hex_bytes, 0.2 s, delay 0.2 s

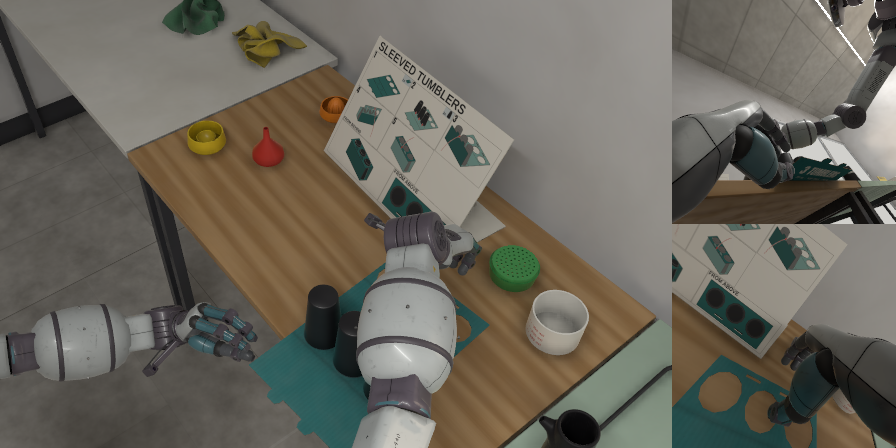R 202 1067 854, 1 100 3, 74 -3 67, 73, tips 21 11 153, 30 104 154, 6 105 155. L -170 1121 728, 88 0 -48, -1 100 0, 20, tips 21 -37 153, 30 -78 155, 6 -78 154. Base. Camera 1125, 0 73 68, 100 0 0

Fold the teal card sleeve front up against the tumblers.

800800800800800800620800800800800800800800800800800800800800800800D46800800800800800800800800800800800800
